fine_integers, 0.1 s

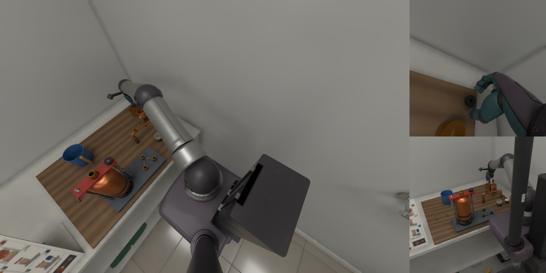R 817 -184 810, 0 0 -100, 96 -29 0, 45, tips 14 17 125, 23 77 125, 6 77 125, -10 40 66, -22 39 60. Base. Camera -17 98 1547, 30 -42 -86, -81 -58 0
81695,-18405,80996,-25243,-18690,-30,4475,1445,1694,12459,2337,7668,12525,649,7670,12516,-1013,4022,6594,-2171,3910,5951,0,0,0

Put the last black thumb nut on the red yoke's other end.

81570,-18275,79405,-25243,-18687,-30,2960,1545,2694,12459,2337,6768,12525,649,6770,12516,-1020,4035,6569,-2151,3867,5905,11,-3,1
